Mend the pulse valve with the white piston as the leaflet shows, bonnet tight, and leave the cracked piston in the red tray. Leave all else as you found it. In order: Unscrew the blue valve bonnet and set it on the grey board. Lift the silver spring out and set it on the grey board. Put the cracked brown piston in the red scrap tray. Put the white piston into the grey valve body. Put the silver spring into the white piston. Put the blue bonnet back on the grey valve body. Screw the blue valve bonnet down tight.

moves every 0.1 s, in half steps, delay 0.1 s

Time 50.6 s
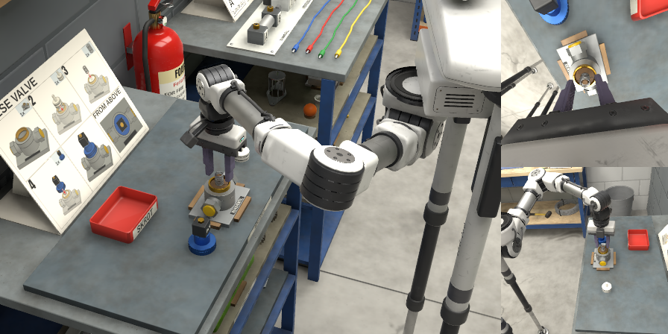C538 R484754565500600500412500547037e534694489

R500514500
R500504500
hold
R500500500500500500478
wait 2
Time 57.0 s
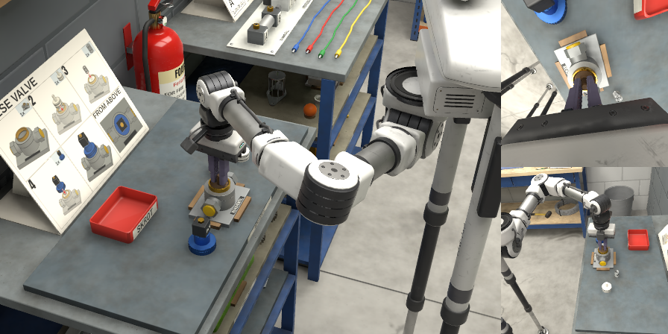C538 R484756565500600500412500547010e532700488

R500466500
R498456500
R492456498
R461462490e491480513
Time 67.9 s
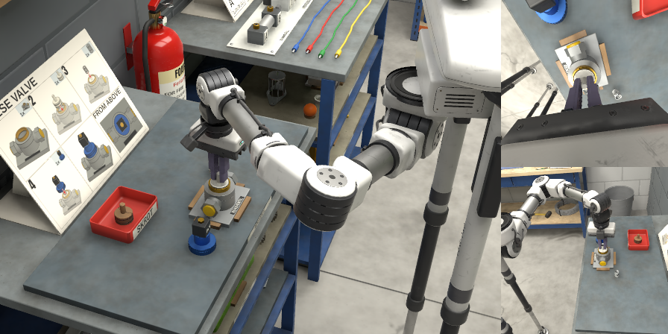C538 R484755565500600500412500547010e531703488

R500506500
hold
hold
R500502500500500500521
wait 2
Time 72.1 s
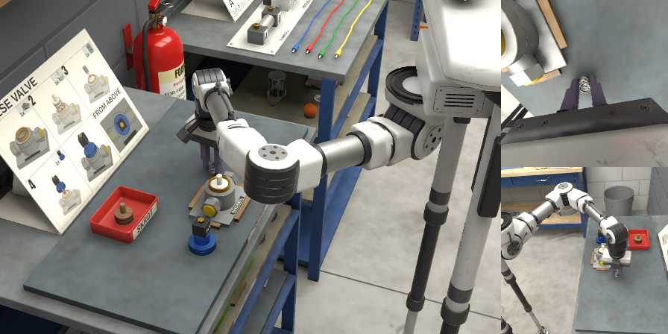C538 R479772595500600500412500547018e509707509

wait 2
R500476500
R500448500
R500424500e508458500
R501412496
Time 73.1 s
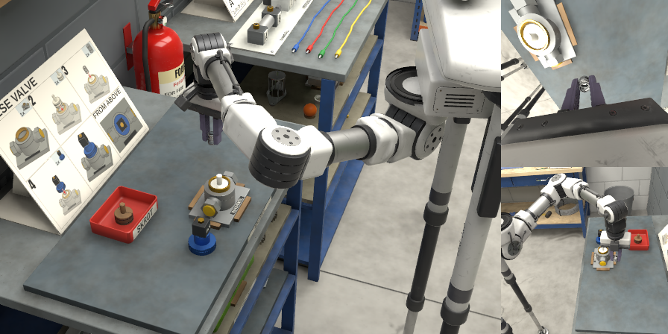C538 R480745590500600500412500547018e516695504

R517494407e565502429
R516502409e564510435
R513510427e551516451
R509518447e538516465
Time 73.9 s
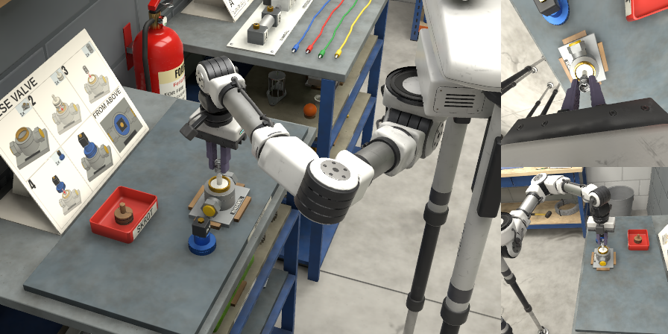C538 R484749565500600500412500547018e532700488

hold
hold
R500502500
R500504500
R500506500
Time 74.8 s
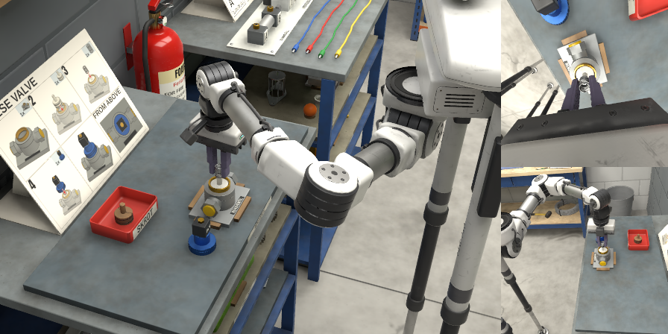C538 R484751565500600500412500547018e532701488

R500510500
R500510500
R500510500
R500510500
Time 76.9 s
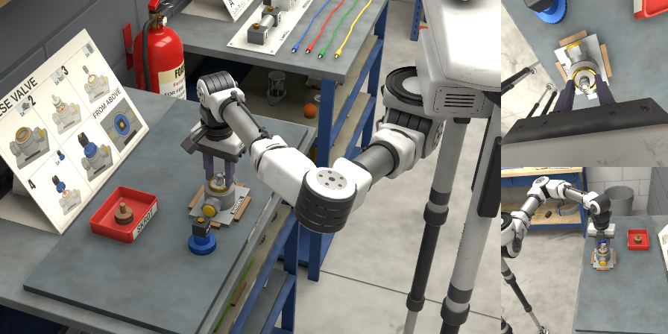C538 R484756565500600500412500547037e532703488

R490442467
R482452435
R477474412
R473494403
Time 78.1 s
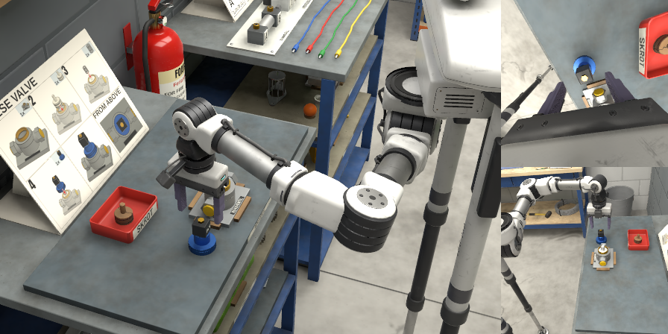C538 R475752533500600500412500547074e547707478

hold
R500524500
R500550500
R502564500e503526496
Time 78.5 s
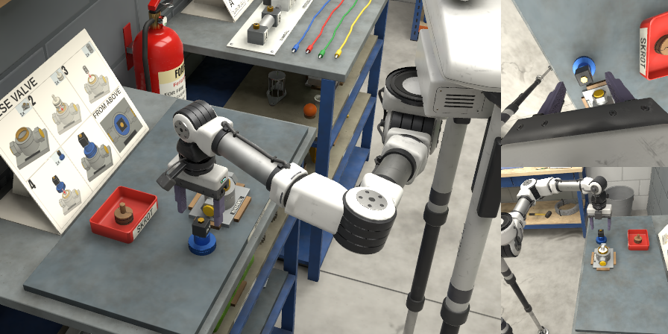C538 R475756533500600500412500547074e547710478

R502566502
R500552500
R500538500
R500530500
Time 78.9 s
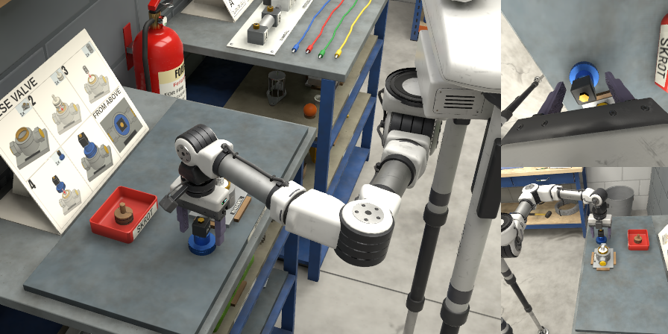C538 R475768533500600500412500547074e547715477

R500524500
R500516500
hold
hold
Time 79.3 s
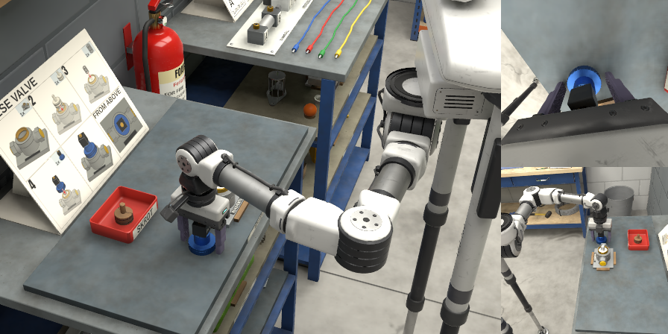C538 R475773533500600500412500547074e547717477

R500498500500500500470
hold
hold
hold
hold
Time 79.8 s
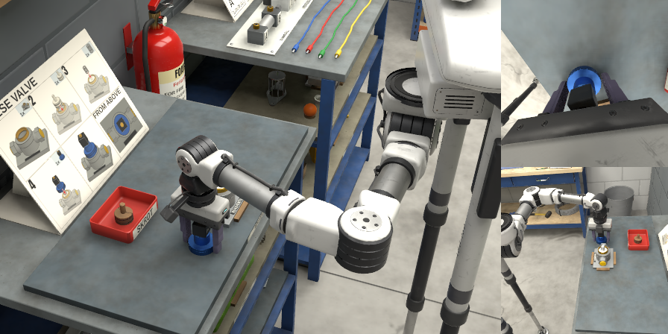C538 R475773533500600500412500547056e547717477

hold
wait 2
R500486500
R500468500
R500450500e500468502
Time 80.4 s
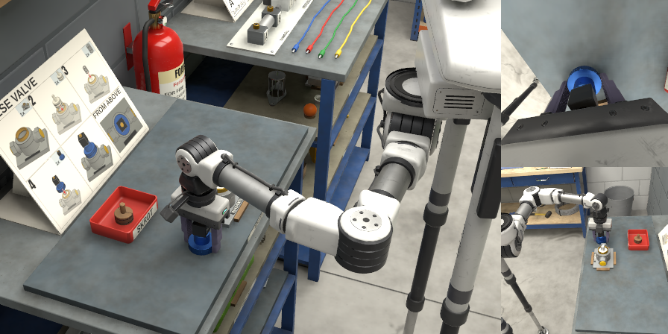C538 R475771533500600500412500547056e547716477

R500440500
R500442500
R500456500
R500476500
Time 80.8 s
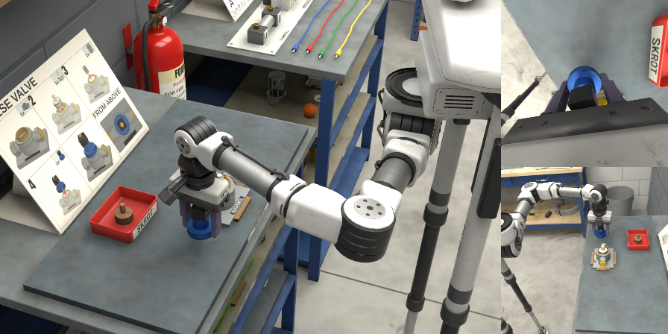C538 R475759533500600500412500547056e547709478

hold
hold
hold
R502474502
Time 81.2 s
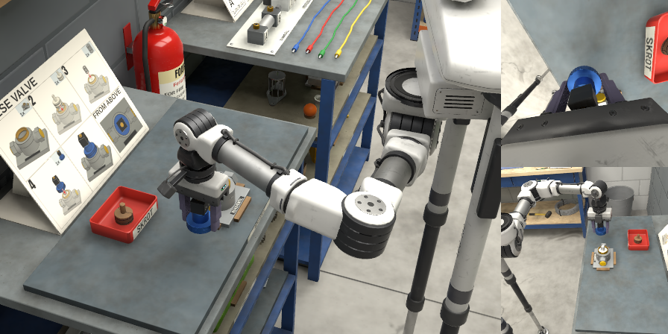C538 R475757533500600500412500547056e547709478

R503448507
R507436526e490466508
R513442549e481462514
R520464573500498500500e471466521
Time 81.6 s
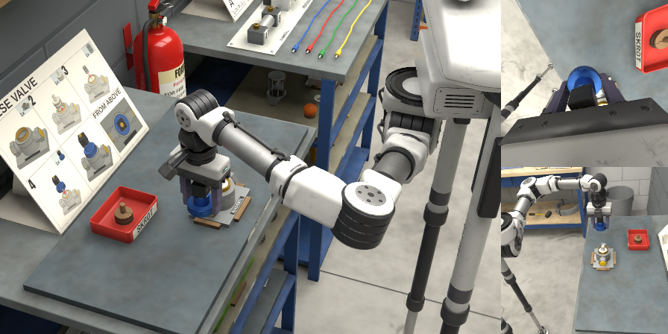C538 R477746538500600500412500547056e545702480

R523486588
R525498591
R523502588
R520508571e464492525
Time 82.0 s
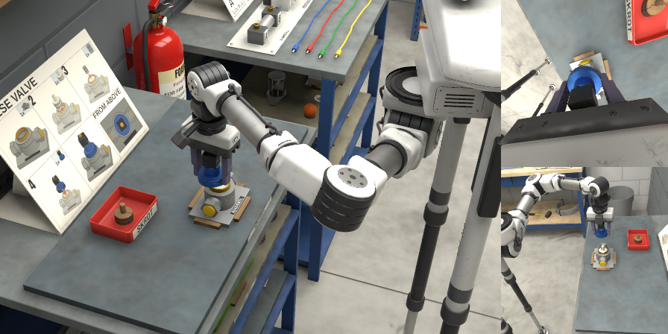C538 R482744558500600500411500546056e536699486

R514516550e476494518
R507520526
R504520511
R501512504
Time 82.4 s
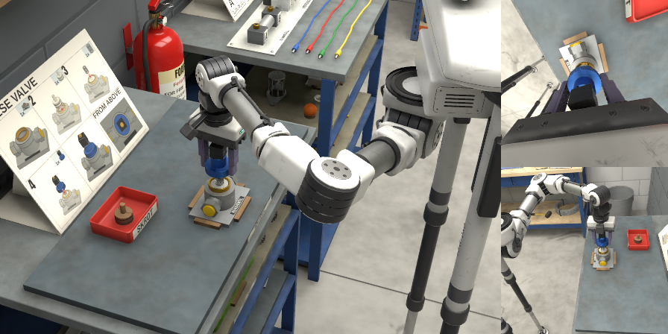C538 R484749565500600500411500546056e532699488

hold
hold
R500498498
hold
hold
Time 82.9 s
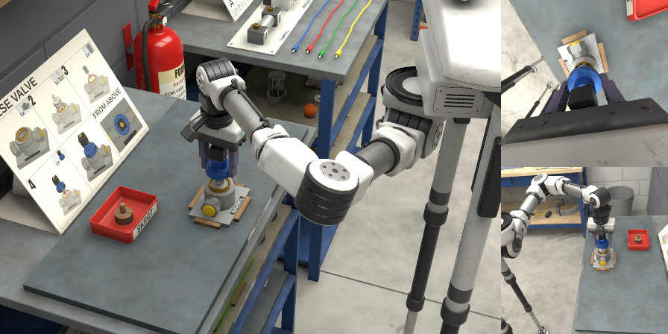C538 R484749565500600500411500546056e532700488

R500500500
R500502500
R500506500
R500508500
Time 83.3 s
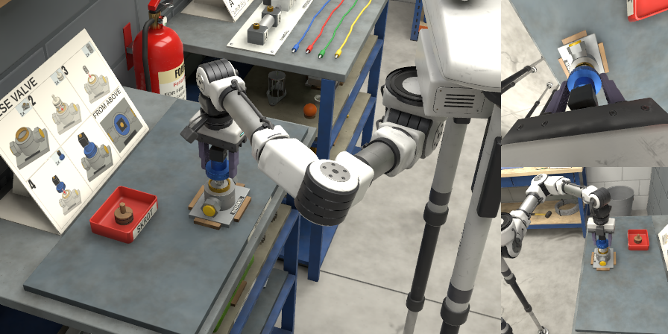C538 R484750565500600500411500546056e532700488

R500510500
R500508500
R500508500
R500508500
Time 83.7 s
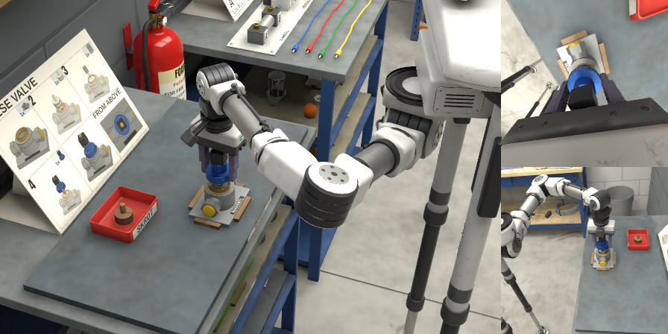C538 R484752565500600500411500546056e532701488

R500510500
R500510500
R500510500
R500508500
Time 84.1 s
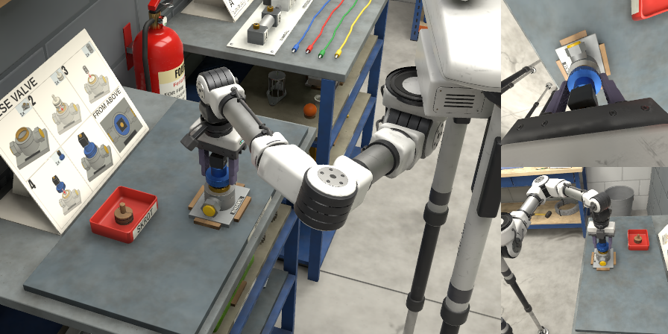C538 R484755565500600500411500546056e532703488

R500508500
R500510500
R500510500
R502508500
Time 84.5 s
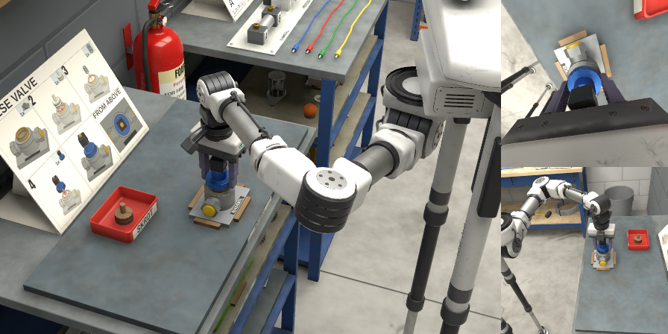C538 R484757565500600500411500546056e531704488

R502506500
hold
hold
R500500500500544500500e500504498
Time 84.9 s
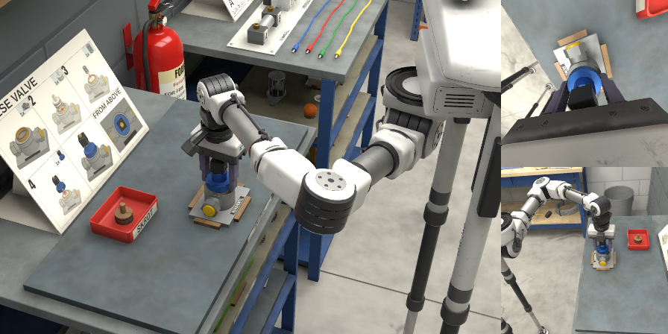C538 R484758565500600500411500546056e531704488

R500500500500586500500
R500500500500602500500
R500500500500604500500e496522499
R500500500500604500500
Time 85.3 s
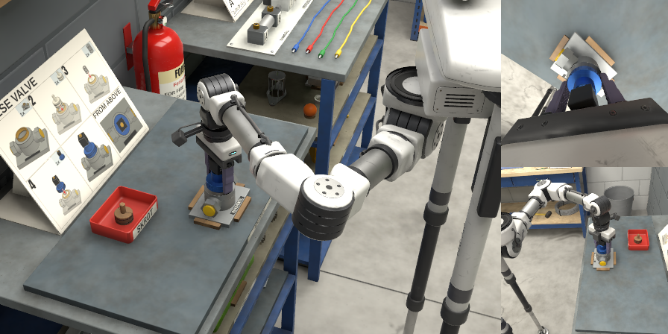C538 R484758565500600500463500593056e531708487

R500500500500602500500e498518498
R500500500500602500500
R500500500500604500500e498514500
R500500502500604500500
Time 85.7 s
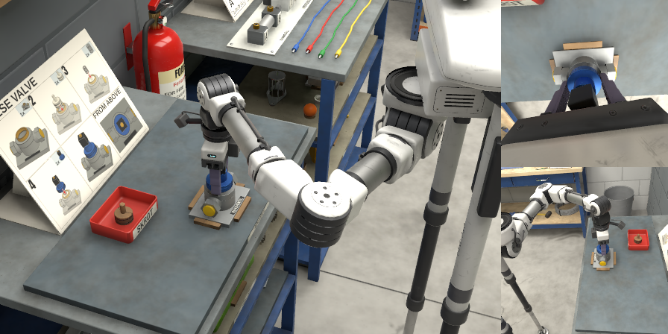C538 R484758565500600500539500592056e530712488

R500500502500604500500
R500500502502604500500e500504500
R500500502502602500500e507474497
R500500502500602500500
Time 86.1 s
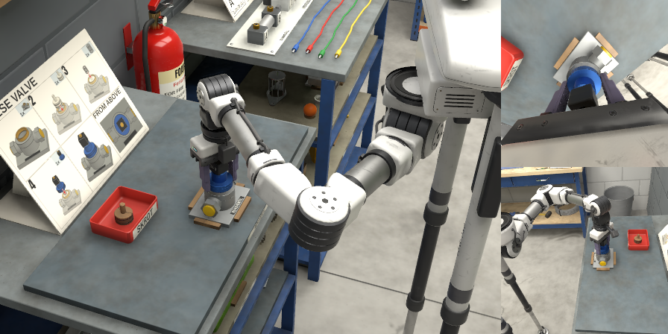C538 R484758565500600500592500538056e530712487

R500500502500604500500e498510500
R500500502500604500500
R502500502502604500500e498516502
R502500502502604500500e502502498
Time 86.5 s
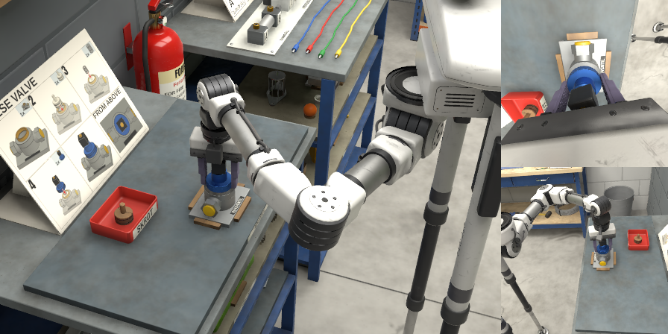C538 R484758565500600500592500462056e529715488

R502500502500604500500e505480497
R502500502500604500500e502488498
R502500502500602500500e500506498
R502500502500602500500
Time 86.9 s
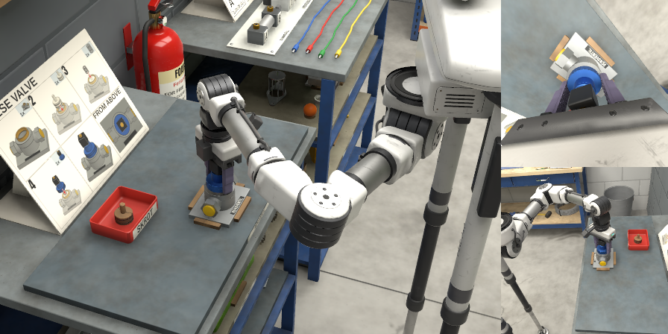C538 R484758565500600500539500408056e530713488

R502500500500604500500e498514502
R502500500500604500500e502490500
R502500500500596500500e504478499
R502500500500560498500
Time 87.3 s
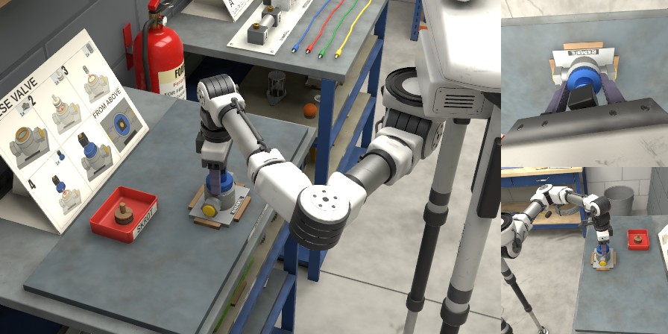C538 R484758565499600500465500406056e530712488

R502500500500522498500
hold
hold
R502502500500500500510
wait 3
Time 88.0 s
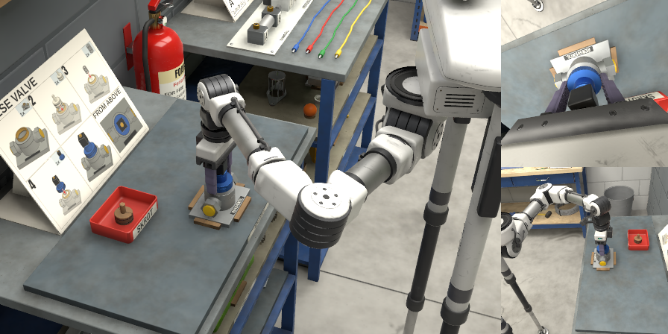C538 R484758565500600500456500410056e530712488

hold
hold
R500500500500492500500e502492498
R500500500500454500500e502486500
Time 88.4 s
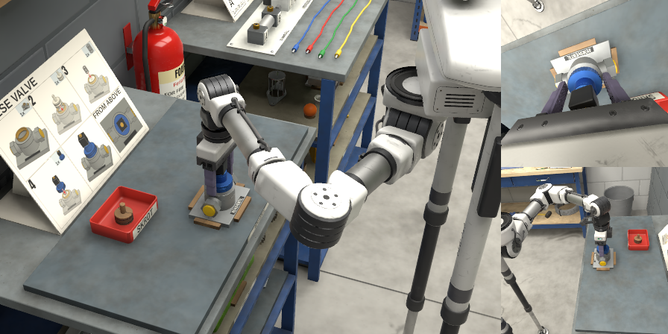C538 R484758565500600500456500410066e530712488

R500500500500412500500
R498500500500394500500e504480499
R498498500500390500500
R500498500500390500500e507476497
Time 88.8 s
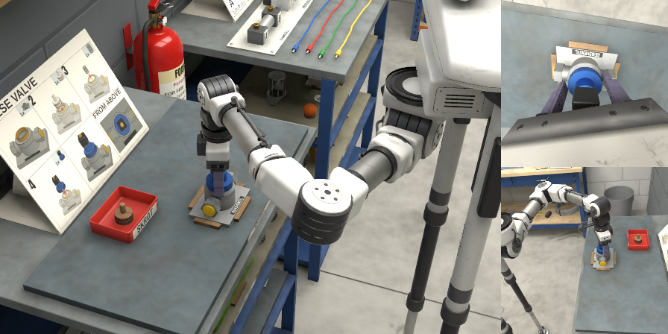C538 R484758565500600500519500402066e531708488

R500500500500390500500
R500500498500390500500e506474501
R500500500500390500500
R500498500500390500500e506474501
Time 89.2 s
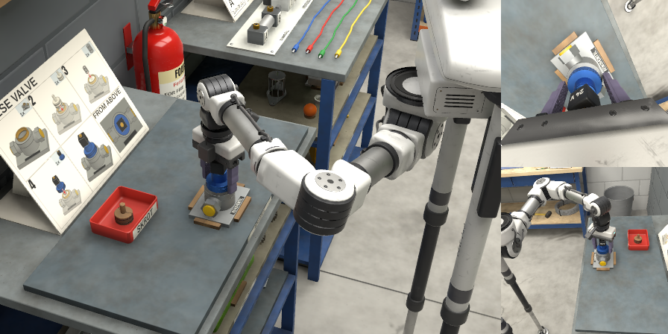C538 R484758565500600500586500448066e532703488

R500500500500390500500
R498500500500390500500e505470503
R500500500500390500500
R500498500500390500500e507468504
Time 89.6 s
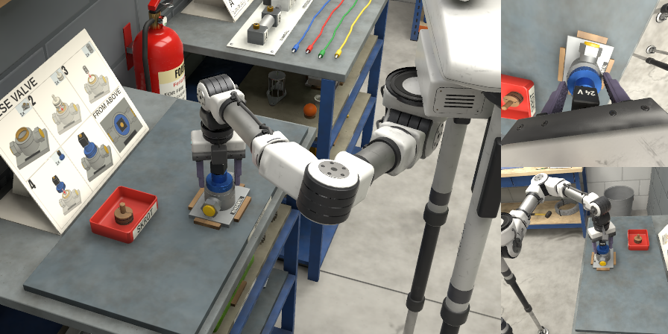C538 R484758565500600500596500529066e533697488

R500500500500392500500
R500500500500392500500e507466507
R500500500502390500500
R500500500500390500500e503500496
